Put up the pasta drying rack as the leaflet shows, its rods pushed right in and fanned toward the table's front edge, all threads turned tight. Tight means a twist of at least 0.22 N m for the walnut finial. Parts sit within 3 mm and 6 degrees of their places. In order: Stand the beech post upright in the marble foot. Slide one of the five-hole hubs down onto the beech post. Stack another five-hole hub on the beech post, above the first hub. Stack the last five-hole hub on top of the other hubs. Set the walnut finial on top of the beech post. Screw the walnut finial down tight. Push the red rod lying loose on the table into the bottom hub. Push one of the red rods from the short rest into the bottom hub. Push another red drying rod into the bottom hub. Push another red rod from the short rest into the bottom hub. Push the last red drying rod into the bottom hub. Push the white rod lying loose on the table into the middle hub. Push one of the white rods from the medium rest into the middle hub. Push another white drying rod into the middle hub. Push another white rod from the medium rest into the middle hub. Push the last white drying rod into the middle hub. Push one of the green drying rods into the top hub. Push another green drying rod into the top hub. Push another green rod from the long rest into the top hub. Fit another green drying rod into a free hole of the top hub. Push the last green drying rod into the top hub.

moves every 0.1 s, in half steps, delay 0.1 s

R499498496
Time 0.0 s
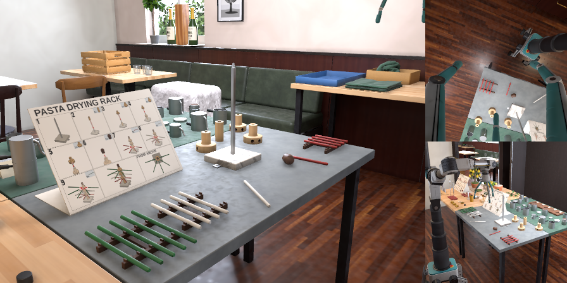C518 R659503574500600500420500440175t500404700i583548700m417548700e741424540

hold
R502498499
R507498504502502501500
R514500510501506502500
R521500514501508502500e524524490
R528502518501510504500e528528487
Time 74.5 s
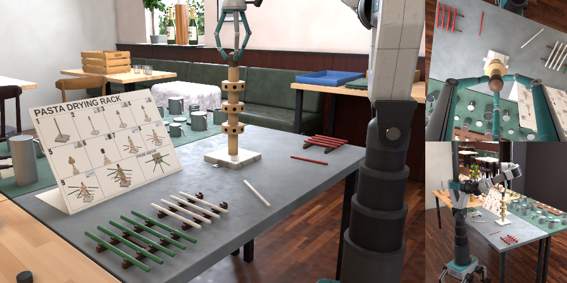C518 R516532577500600500421500439036t500476699i521511700m479514699e593457621

R501498496500356500500t500497500i502501500
R503498497500354500500t500498500
R503498497502354501500i503502500e500522508
R502498499502354501500t500499500m499500500
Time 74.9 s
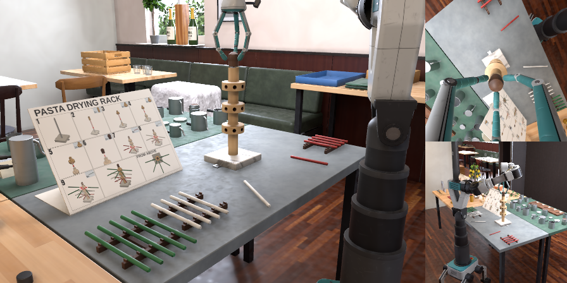C518 R516532577500600500484500401041t500473699i523513700m476514699e593460622

R503496497502352501500
R501496496500352500500e500518506
R501498498500352500500
R501498496500352500500
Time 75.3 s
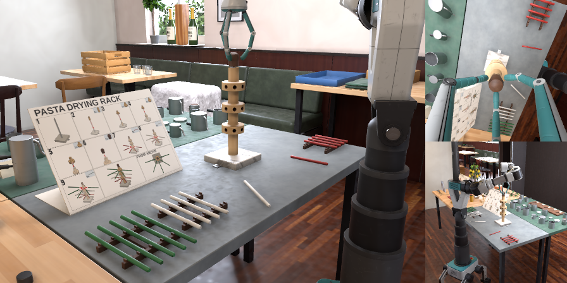C518 R516532577500600500562500421044t500472699i525514700m476514699e592463623

R503498497500352500500e500518506
R501496496500352500500
R501498496500354500500
R501498496500354500500e500516506
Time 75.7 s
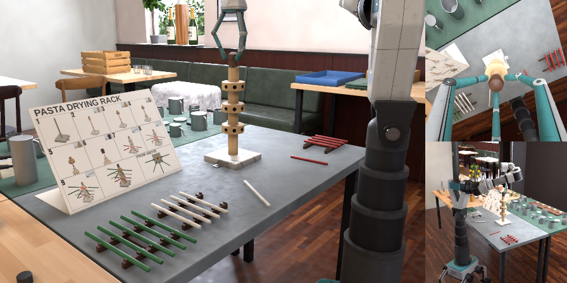C518 R516532577500600500600500493044t500472699i525514700m476514699e592465624

R501498498502352501500
R502498499502352501500
R503498497500352500500e504518507
R503498497500354500500
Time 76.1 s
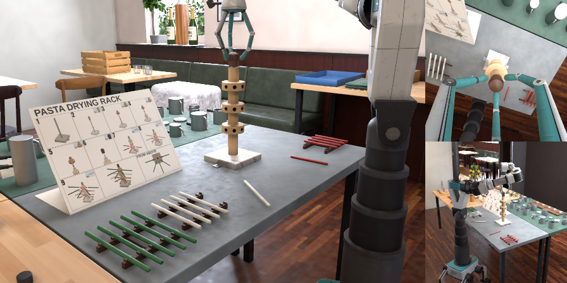C518 R516532577500600500573500569044t500472699i525514700m476514699e591467624

R501496498500352500500
R501496496500352500500e501514504
R501498496500352500500
R501498496500354500500
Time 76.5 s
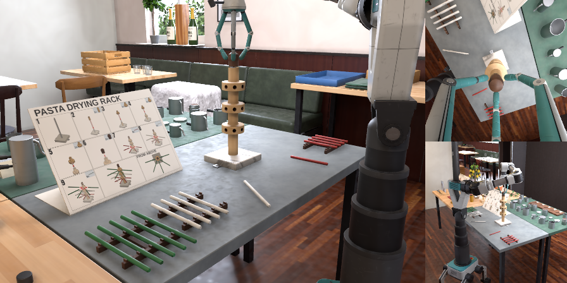C518 R516532577500600500498500600044t500472699i525514700m476514699e590470625

R501498496500354500500e501514504
R501498498500352500500
R501498498500352500500
R503498497500352500500e503516505
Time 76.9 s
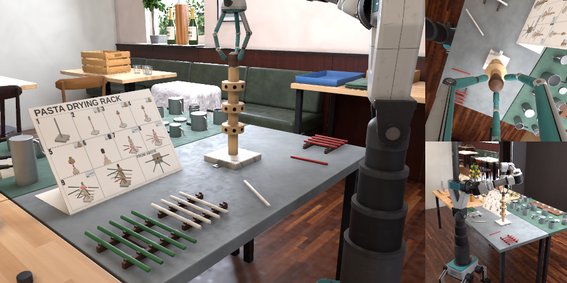C518 R516532577500600500419500558044t500472699i525514700m476514699e590472625

R503498497502368501500t500503500i496498500m503498500
R501496496502404501500t500504500m504497500
R501498496502444501500i495497500
Rt500504500i496497500m504498500
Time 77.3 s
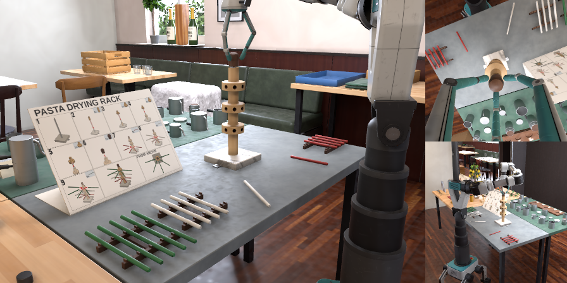C518 R516532578500600500400500498038t500475699i522513700m478513699e590473626

Rt500499500i495497500m504498500
Rt500501500i497499499m502499499
Rt500507498i490494496m510495497
Rt500514496i482490493m518491494
R503496497500504500500t500516495i479488492m521488492
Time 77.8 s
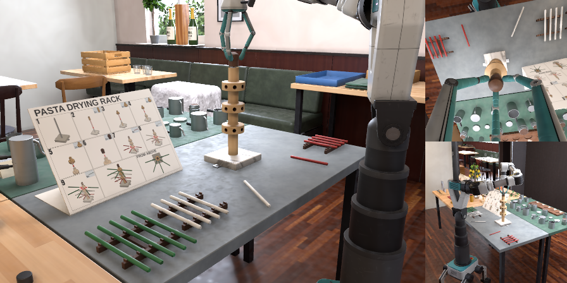C518 R516532577500600500401500487034t500476699i520511700m480511699e589474626

R503496497500536500500i479488492
R501494496500580500500e504492499
R501494496500618500500
R501494496500638500500i478489492
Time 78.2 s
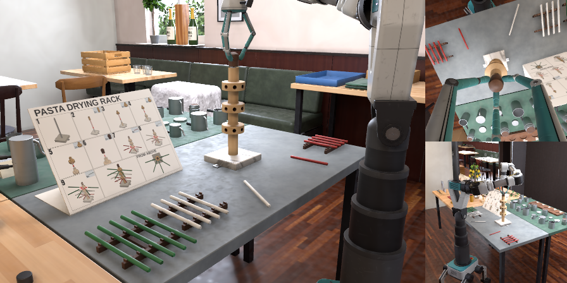C518 R516533578500600500400500503031t500477698i519510699m481511699e589473626

R503496497500644500500e508490500
R501494496500644500500
R501494496500644500500
R501494496500644500500e510490501
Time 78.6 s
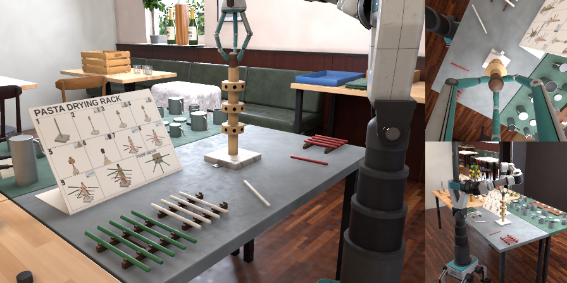C518 R516533578500600500432500573031t500477698i519511699m481511699e590471625

R501494496499646502500
R501494496501646502500
R501496496500646500500e510490501
R501496496500644500500
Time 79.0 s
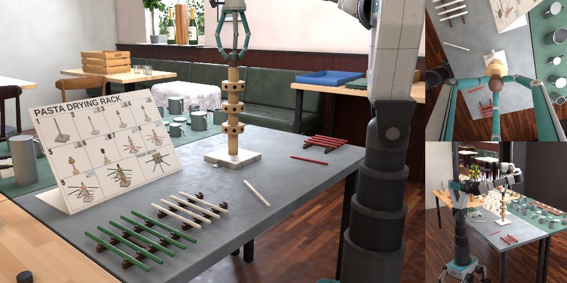C518 R516533578500600500506500600031t500477698i519511699m481511699e590469625

R501494496500644500500
R501494496502644501500e509486498
R501494496502646501500
R501494496500646500500i478490492
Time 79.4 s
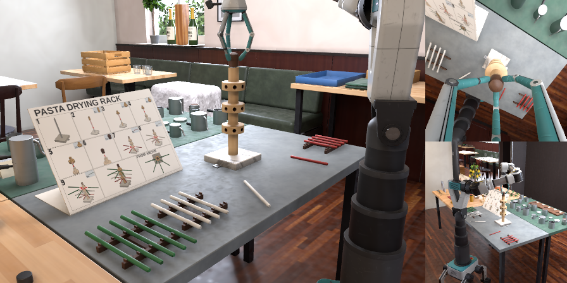C518 R516533578500600500583500556031t500477698i519511699m481511699e591466624

R501494496499646502500e511488499
R501496496499646502500
R501494496502644501500
R501494496500644500500e507488498
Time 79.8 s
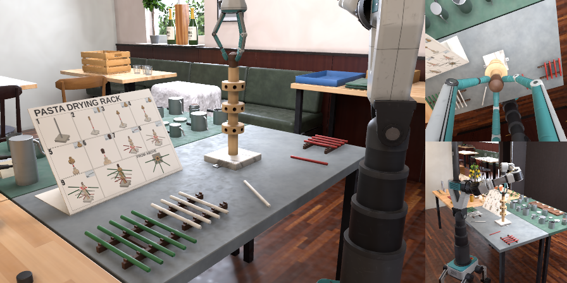C518 R516533577500600500597500478031t500478698i519511699m481511699e592464624

R501496496500644500500
R501494496500646500500
R501494496502646501500e511486499
R501494496500646500500
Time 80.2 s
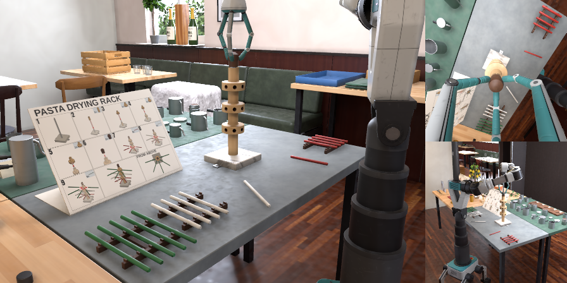C518 R516533577500600500560500420031t500478698i519511699m481511699e592463623

R501494496502644501500e509482496
R501496496500644500500
R501496498500644500500e510480494
R501494498500644500500t500512497i481492494m517489494
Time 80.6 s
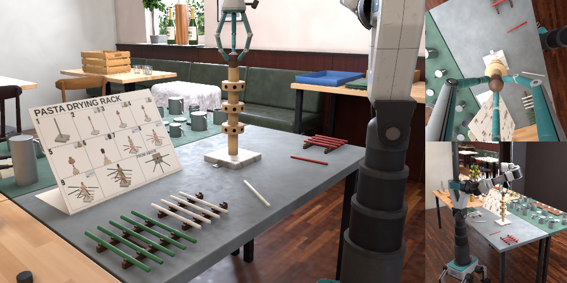C518 R516533577500600500473500404031t500477698i519511699m481511699e593459622

R501494498500614500500t500505499i492497498m507496498
R501494496502572501500t500499500i501500500m499500500
R501496496500500500500t500499500i501501500m499501500
R503496497500432500500t500499500i501501500m498501500
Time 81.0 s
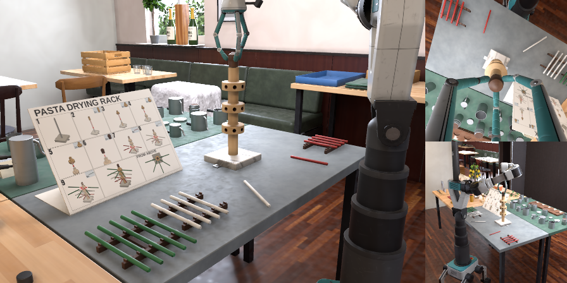C518 R516533577500600500425500434033t500476699i520511700m481512699e593457621

R503498497500384500500t500499500i501501500m498501500e502520509
R502498499500362500500t500498500i502501500m498501500
R502498499500354500500
R501498498500352500500i503502500m498501500
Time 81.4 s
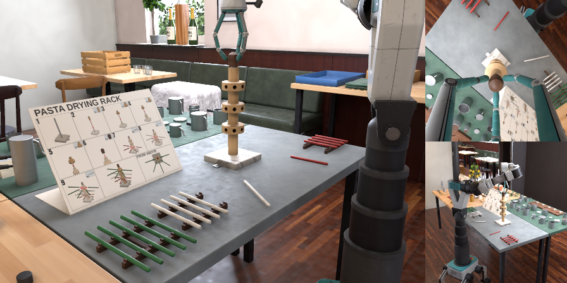C518 R516532577500600500464500407038t500474699i522513700m478513699e593459622

R501498496500352500500t500499500m498501500e500520508
R501498496502352501500
R503496497502354501500t500499501
R503498497502352501500e500518506
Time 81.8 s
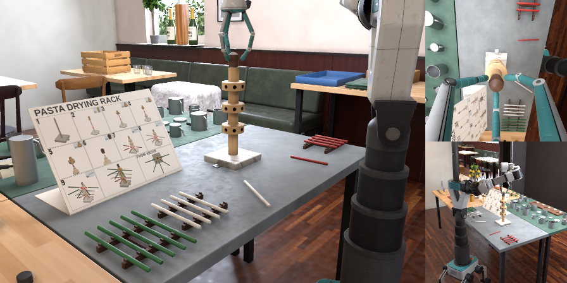C518 R516532577500600500553500416043t500472699i525514700m475514699e592462623

R501498498500354500500t500499500
R501498498500352500500
R501496496500352500500e500518506
R503498497500352500500
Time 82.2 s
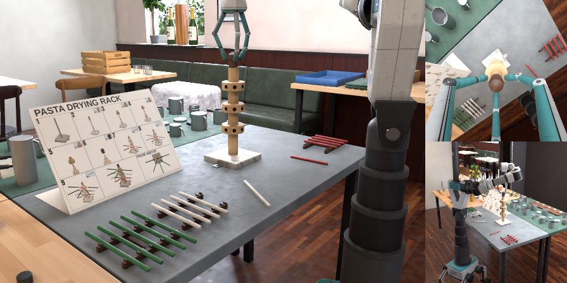C518 R516532578500600500598500482044t500471699i525514700m475514699e591465624

R501498496500352500500
R501498496500354500500e500518506
R501498498500354500500
R502496499500354500500
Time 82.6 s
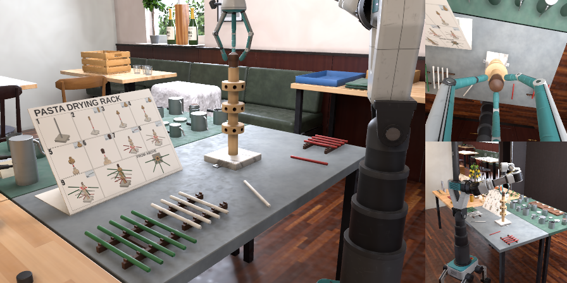C518 R516532577500600500585500552044t500471699i525514700m475514699e591467624

R503498497500352500500e503514505
R501498496500352500500
R501498496500352500500
R501498496500352500500e501514504
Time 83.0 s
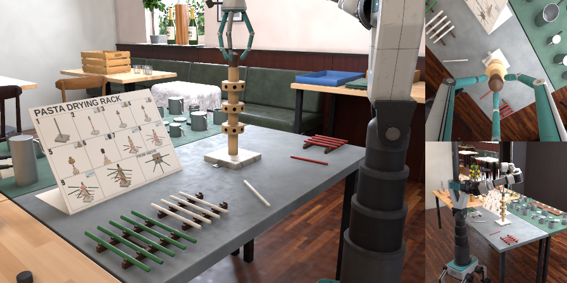C518 R516532577500600500509500600044t500471699i525514700m475514699e590470625

R502496499500352500500
R503498497500352500500
R501498496500352500500e501514504
R501498496500354500500
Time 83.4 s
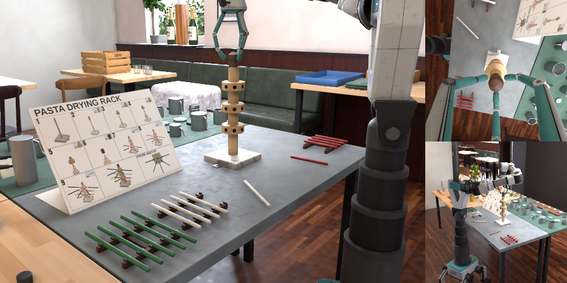C518 R516532577500600500432500574044t500471699i525514700m475514699e590472625

R501498498500354500500
R503498497500356500500t500501500i498499500m501499500e499512502
R501496496500384500500t500504500i495497500m504498500
R501498496502424501500
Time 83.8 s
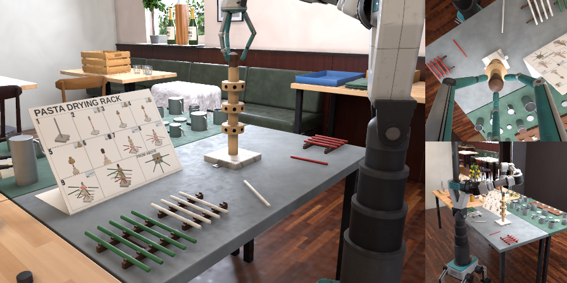C518 R516532578500600500401500511044t500471699i525514700m475514699e589473626

R501496496502462501500t500504500i495497500m504498500
Rt500504500i495497500m504498500
R501498496500496500500t500504500i499499499m504498500
Rt500504499i493495497m507496498
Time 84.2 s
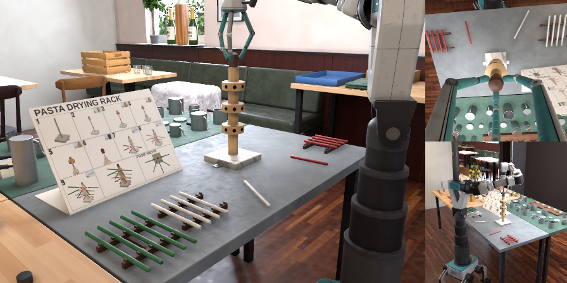C518 R516532577500600500403500477034t500476699i520512700m479512700e589473625

Rt500510497i485490494m514492495
Rt500512496i483490494m516491494
R503496497t500510497i485491495m514492495
Rt500510497
R503492497
hold
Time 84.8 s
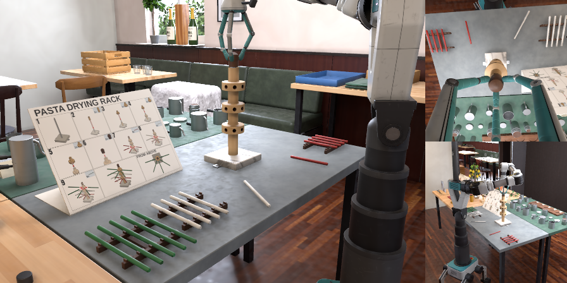C518 R516533577500600500403500477032t500477699i519511699m480511699e589474626

hold
R503494497500546500500t500512496i483489494m516491494
R503494497500592500500t500513496i481488493m518490493
R504494495500630500500t500515495i479487492m520488492e508490500
R504492495500642500500
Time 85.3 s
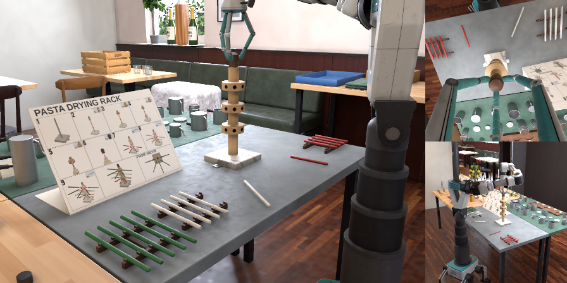C518 R516533578500600500400500496032t500478699i519511699m481512699e589473626

R504492495500646500500i478488492
R504492495500648500500t500514496e508490500
R503492497502648501500e508490500
R503492497502648501500e508490500
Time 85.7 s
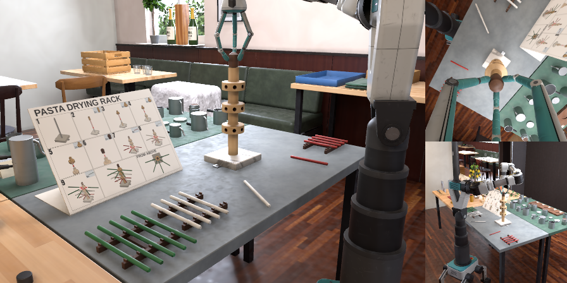C518 R516533577500600500428500570031t500478698i519511699m481512699e590472625

R503492497502648501500e508490500
R503494497500648500500e509486498
R503494497499648502500
R503492497499648502500
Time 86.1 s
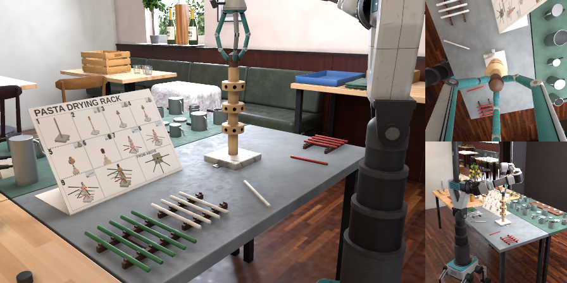C518 R516533577500600500513500599031t500478698i519511699m481512699e591468625

R503494497500648500500t500512496i480490493m517489493
R501492496500648500500t500509498i484492495m513491496e507486498
R501492496500648500500t500511497i482491494m515490495
R501492496502648501500t500510498i484493495m513492496
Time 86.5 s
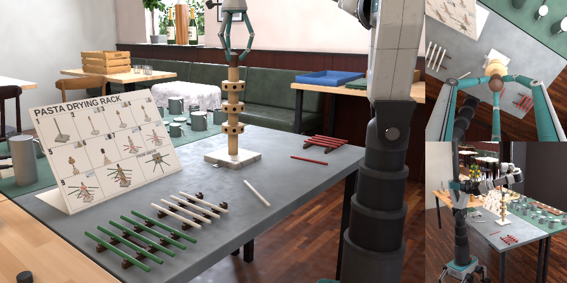C518 R516533578500600500582500557032t500477699i519511699m481511699e591466624

R504494495500648500500
R501494496500648500500e509488498
R503494497500648500500t500510497
R503494497502648501500m513492495
